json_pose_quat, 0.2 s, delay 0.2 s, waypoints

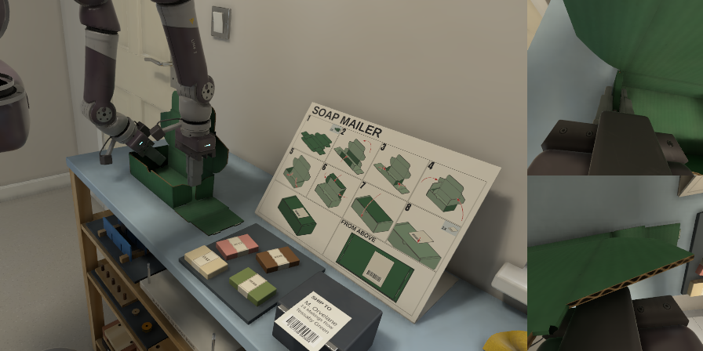R 466 -102 64, 1 0 -100, 0 -100 0, 0. L 493 116 32, 69 1 -72, -1 -100 -2, 13. Base. Camera 0 -763 479, 66 62 -43, 72 -69 11
{"right": {"position": [0.466, -0.102, 0.064], "rotation": [0.000, -1.000, 0.001, -0.007], "gripper": 0.000}, "left": {"position": [0.493, 0.116, 0.032], "rotation": [0.008, -0.927, 0.011, -0.375], "gripper": 0.013}, "base": [0.000, 0.000, 0.000]}

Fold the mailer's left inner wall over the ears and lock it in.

{"right": {"position": [0.465, -0.103, 0.055], "rotation": [-0.001, -1.000, 0.000, 0.000]}, "left": {"position": [0.493, 0.116, 0.021], "rotation": [0.016, -0.926, 0.012, -0.378], "gripper": 0.010}}
